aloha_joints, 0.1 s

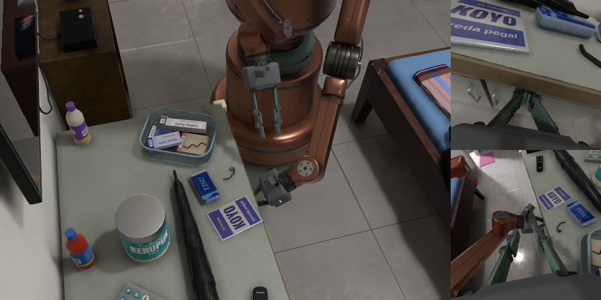R joints 122 15 -125 112 -150 50 133, 561 79 657, 59 33 -73, 49 -87 1, 35. L joints 39 3 9 30 -105 48 -108, 718 17 424, 42 -74 -53, -87 -49 0, 0. Torso joints 224. Camera 1429 176 1700, -58 -15 -80, -26 97 0
[0.688, 0.052, 0.149, 0.527, -1.831, 0.845, -1.887, 0.00, 2.135, 0.256, -2.177, 1.961, -2.626, 0.881, 2.319, 0.25, 0.224]

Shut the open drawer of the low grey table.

[0.728, 0.034, 0.159, 0.467, -1.821, 0.815, -1.918, 0.00, 2.133, 0.257, -2.178, 1.959, -2.628, 0.878, 2.319, 0.25, 0.224]
